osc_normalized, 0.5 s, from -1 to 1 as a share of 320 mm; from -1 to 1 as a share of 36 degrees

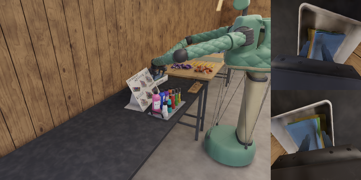R 830 -75 80, 21 -8 -98, -91 35 -22, 40. L 897 98 80, 21 -8 -97, 91 -35 22, 40. Base. Camera 420 1947 774, 32 -86 -39, -94 -32 -5

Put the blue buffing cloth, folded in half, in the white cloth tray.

[0.000, 0.001, 0.160, 0.023, 0.034, 0.000, -0.25, -0.001, 0.000, 0.159, 0.022, 0.038, 0.014, -0.25, 0.000, 0.000, 0.000]
